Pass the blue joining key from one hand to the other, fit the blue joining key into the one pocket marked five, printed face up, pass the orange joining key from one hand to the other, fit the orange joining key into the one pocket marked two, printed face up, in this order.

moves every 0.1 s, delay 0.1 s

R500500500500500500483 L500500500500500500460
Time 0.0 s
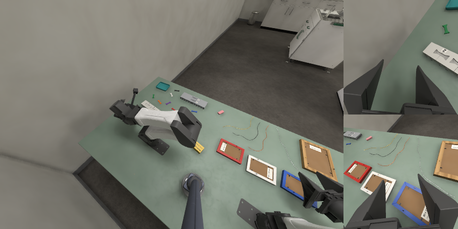C553 R642631273496554584600506501071 L435634372460556572581558499075

R498500500498497498500 L506499500499504498460
R494501501495492495500 L515498499497511496460
R491501502493486490500 L525496498494517493479
R490500503490481486500 L532491497492523491500
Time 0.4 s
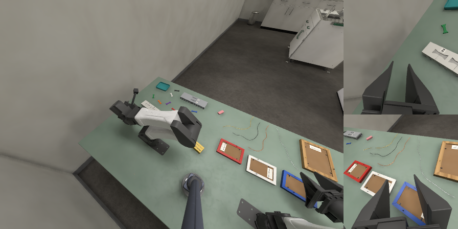C553 R641631273494555583600503505058 L437634372465559573583556494030

R490500506489477482500 L538485498491526490500
R489500508489476480500 L544482497491528489500
R488502510489476479500 L549481497491528488500
R486503512489476478500 L553480496491527488500
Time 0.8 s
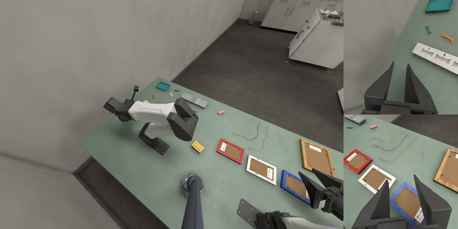C553 R639630275489562578597490522058 L443630372482565574583550476030

R485502514489477477500 L556479495491527488500
R485500517490477476500 L558477495491527488500
R486498520491478474500 L560476496492528489500
R487497523492479474500 L560475497493528489500
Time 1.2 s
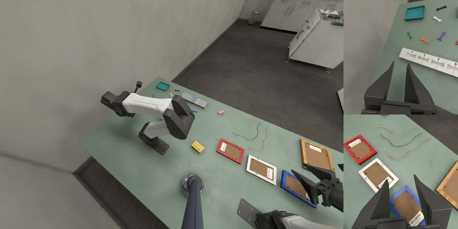C553 R633631281483570569586476545058 L457623372506572570578540453030

R486498526492480474500 L560475497494528489500
R485498529493481474500 L559476496495528489500
R483499532493482474500 L555477496496527490500
R482499535494483474500 L550478496496527490500
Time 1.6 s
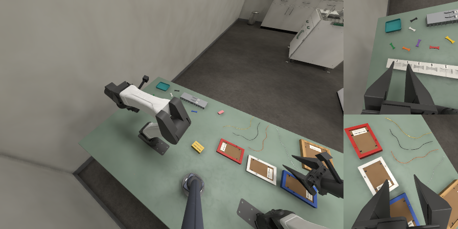C553 R626631287483576563572466561058 L469619373525573563569533435030

R481498537495483474500 L541481497497525491500
R480498539495483474500 L531484499497522492500
R479498541496483475500 L522487500498517493500
R479497543497483474500 L514491501499512495500
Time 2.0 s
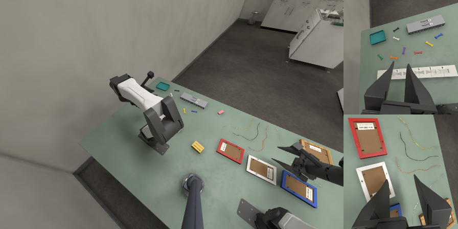C553 R617632296485581556551458575058 L479615372542573554556526421030

R477498545498483474500 L509492501
R475500546498483475500
R473502546498482475500 L504492501502504499500
R471504545498482476500 L504493501
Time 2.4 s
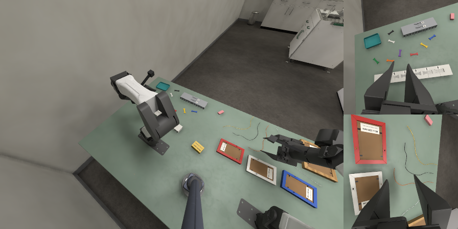C553 R606632307490585552525452584058 L480615372546573551553523418030

R469504545498481476500
R468504545499481476500
R467504545499480476500
R466505545499479476500
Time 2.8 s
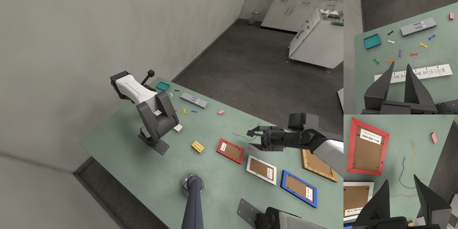C553 R595633317494587548500452588058 L480615372546573550552523418030

R465507545499478476500
R464508544499477476500
R463511543499477476500
R463513542499477476500
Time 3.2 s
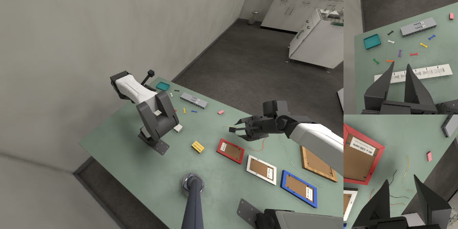C553 R584635328500588547474455585058 L480615372546573550552523418030

R463514542498477476500
R463514541498476475500
R464514541498476475500
R465515538498476475500
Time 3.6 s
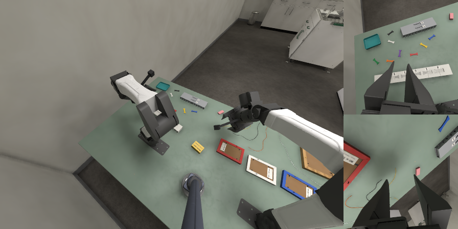C553 R572638340506588548449461577058 L480615372546573550552524418030

R467516537498476475500
R468518536498475475500
R469520536498475474500
R469521535499475474500
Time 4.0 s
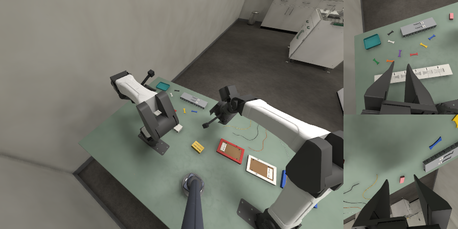C553 R561641351511585551429471564058 L480615372546573550552524418030

R470522535500475474500
R471522534501475474500
R473522535502475475500
R474521536503475475500
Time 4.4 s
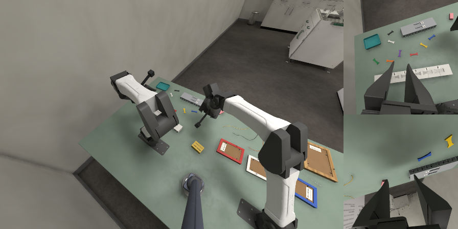C553 R551645361516581556413484547058 L480615373546573550552524418030

R476521536504476476500
R477522534505477478500
R480525529503481481500
R482528524501487486500
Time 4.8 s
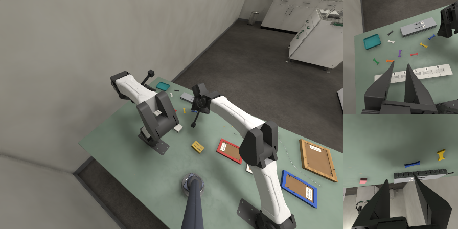C553 R543649370517576563404498529058 L480615373546573550552524418030

R486526519
R492521512499496494500
hold
hold
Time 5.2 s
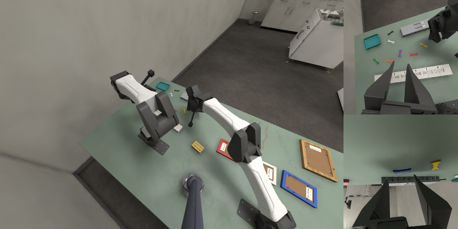C553 R539654375517574565403502522058 L480615373546573550552524418030

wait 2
R500506498499499498500
R495497502502500502500
R490487506506500507500
R489485509508501509500
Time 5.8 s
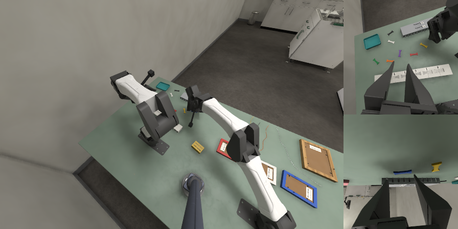C553 R540654375517574565403503522058 L480615373546573550552524418030

R490486510509501510500
R493484511509502511500
R496483511510502511500
R498487508507502509500
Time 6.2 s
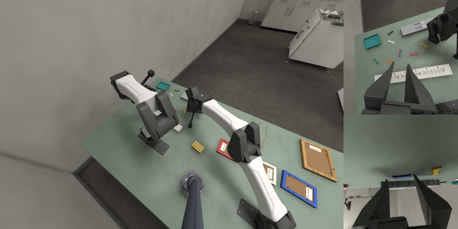C553 R539656376515573567403498523058 L480615373546573550552524418030

R501491503505502507500
R503493502503501505500
R503495501502501504460
R503495500501501503460
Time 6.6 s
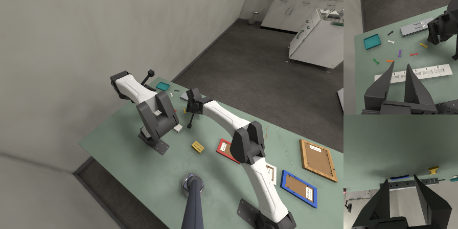C553 R539656376513572568403494524058 L480615373546573550552524418030

R503495500501501502460
R501495500501501502461
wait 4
R502488494500500503500 L498500506504505505500
R503480486498500505500 L494505512507508512500
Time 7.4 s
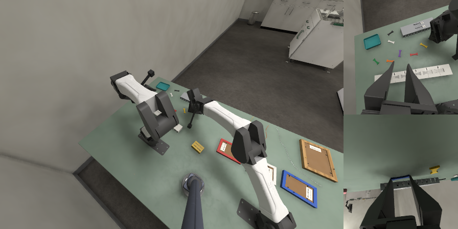C553 R539656376513572568403494524039 L480615372546573550552524418030

R506472474495501509500 L493511518511513517500
R509464464491502514500 L492517523513516521500
R514456460488504518500 L494522526515518522500
R517452460487506522500 L498526526514520522500
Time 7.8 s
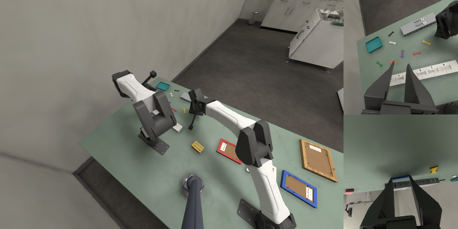C553 R541653369509577564404490525039 L480617376544574551539535415030

R520453461486508524500 L503528526514520521500
R521459461484508525500 L507529525514521520500
R521465461483508526500 L510527526515520519500
R520469463483507526500 L513524526517520519500
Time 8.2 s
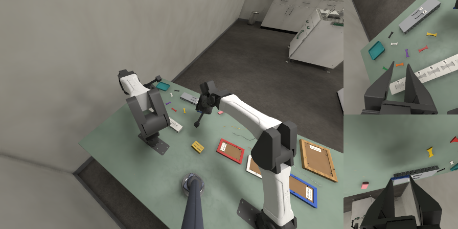C553 R547641362498582557409475533039 L482623381542575550517548414030

R521469465483507526500 L515522527518520518500
R521468469484507527500 L518520527519520517500
R521468472485507527500 L520518527520520516500
R521469475485507527500 L523517526520519516500
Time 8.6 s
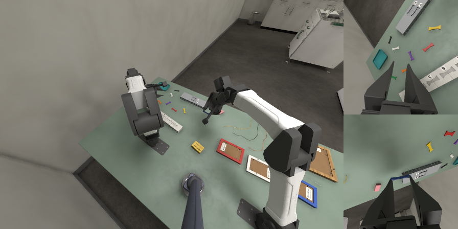C553 R554635357484587547418462543039 L488628387542574553495560420030

R520471477485507527500 L527516524521519515500
R519472480486507527500 L530514522522518514500
R519472482486507527500 L533513521523518513500
R518470485487507527500 L535512519523518512500
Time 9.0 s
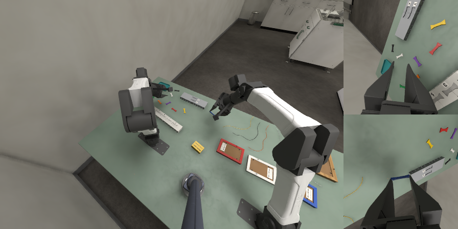C553 R562633352470588536430454554039 L496631391545570556475570433030

R518470488488507527500 L538509516524518510500
R518474489487507527500 L541506513525517509500
R516480489486507527500 L544503509526517507500
R515486490485507528500 L547501506527517506500
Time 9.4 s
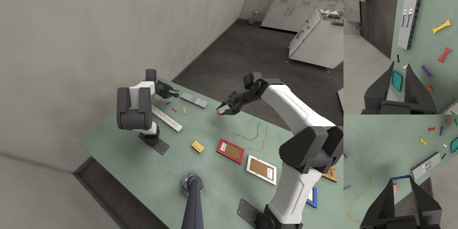C553 R569625350456584533444446562039 L507633393550563560460578452030

R514492491484508528500 L550498502527516504500
R513495493483508528500 L552495499528516503500
R512493494484508528500 L554492494528515501500
R511490497485508527500 L555490489528515500500
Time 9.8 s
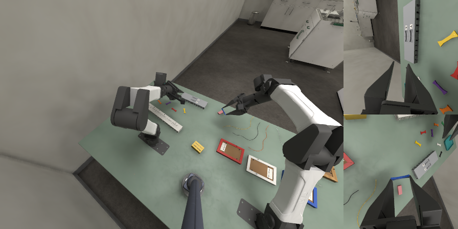C553 R574624348442577527459444572039 L522633391559552562451584476030

R509489498486508527500 L555489484528514498500
R507490499486508527500 L555487479528514496500
R505492500486508527500 L554485473528513494500
R503494501487509527500 L552482469527513491500
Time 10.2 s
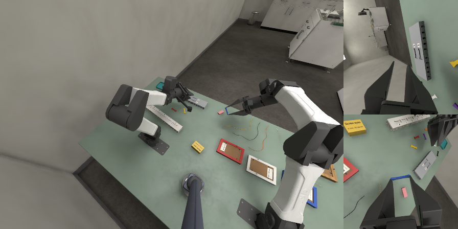C553 R577622348430567524475445580039 L537632384570538560451587501030

R501496502488508526500 L550478462527513489500
R499497502489508523500 L547473458526513487500
R497495500491506519500 L545471451526512484500
R497493499494505514500 L544469445524512483500
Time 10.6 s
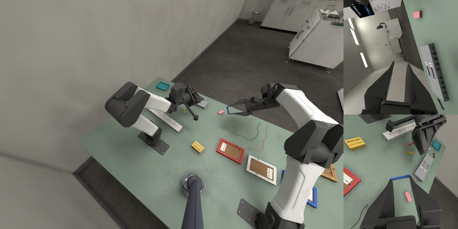C553 R577620348420556523489450586039 L551628371581521554460588524030

R498492499 L542472440521513483500
L540476439518513484500
L539481448513511487500
L536488460509509491500
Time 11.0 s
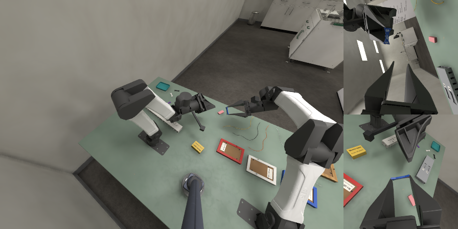C553 R577620347417552522494453588039 L563624353591505542476587542030

L527492476506506494500
hold
L512487499
hold
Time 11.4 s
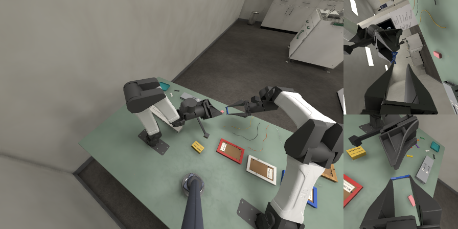C553 R577620348417551523495453588039 L568625347593502537480587545030

hold
hold
L505490501499499497500
L505490502497498497500
L509489504495498497500
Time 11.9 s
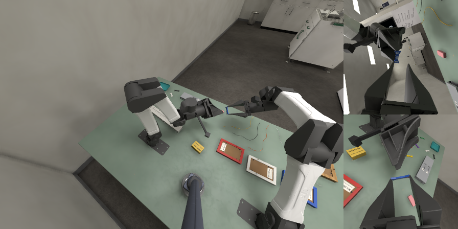C553 R577620348417551523495453588039 L568624347593500538481587546030

L514488505495497496500
L519485506495497494500
L522483505496498493500
L521489504
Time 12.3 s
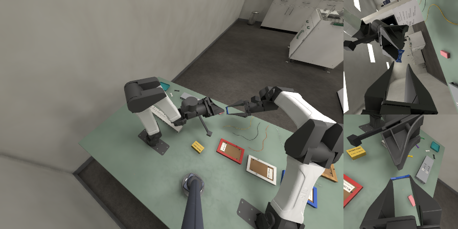C553 R577620348417551523495453588039 L572621348592498539483589543030

L518492502
hold
hold
L507492500
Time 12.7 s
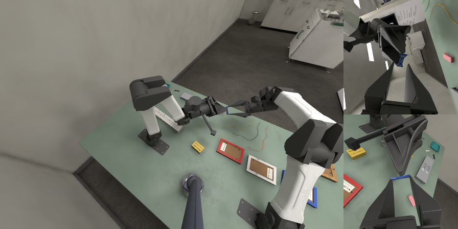C553 R577620348417551523495453588039 L575621349592498540484590541030

hold
hold
L507492498500502497500
L508492495500503497500
